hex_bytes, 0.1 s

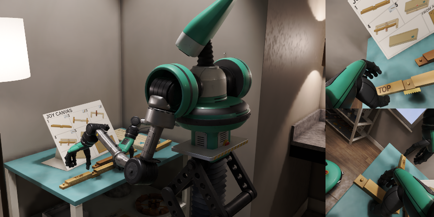R -173 658 1522, 2 100 0, -54 1 -84, 60, tips 15 9 124, 21 84 125, 4 84 125, -12 85 122, -27 87 109. L -365 602 1392, 0 100 5, 90 2 -43, 61, tips 15 -9 124, 21 -84 126, 4 -84 125, -12 -85 121, -28 -87 109. Base. Camera 676, 0 23 97, 100 -1 0

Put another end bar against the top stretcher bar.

8027FF77C8008008006018008008008008008008008008008008008008008008008008008008008008005E8800800800800800800800800800800800800800800800800800800
